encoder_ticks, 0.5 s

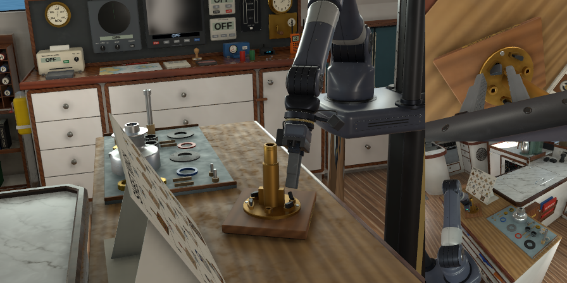R joints -55 58 69 -1 28 -96, 434 521 925, 26 34 -90, 41 81 42, 33. Torso joints 581. Base. Camera 786 1547 1368, -17 -94 -30, -98 19 -6
1428,2710,2830,2031,2364,951,33,581,0,0,2048

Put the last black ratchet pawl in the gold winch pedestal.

1464,2700,2881,2299,2288,693,33,581,0,0,2048
